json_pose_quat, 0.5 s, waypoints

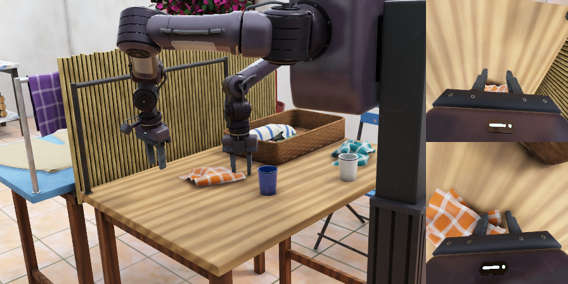R 464 -129 14, -1 -1 -100, -88 -48 2, 39. L 564 149 113, 7 -15 -99, 99 -13 9, 42. Camera -448 1068 583, 62 -72 -29, -77 -64 -5
{"right": {"position": [0.464, -0.129, 0.014], "rotation": [0.008, 0.861, -0.509, -0.003], "gripper": 0.039}, "left": {"position": [0.564, 0.149, 0.113], "rotation": [0.081, 0.753, 0.653, -0.022], "gripper": 0.042}}

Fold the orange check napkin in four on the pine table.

{"right": {"position": [0.463, -0.130, 0.009], "rotation": [0.007, 0.863, -0.505, -0.002]}}
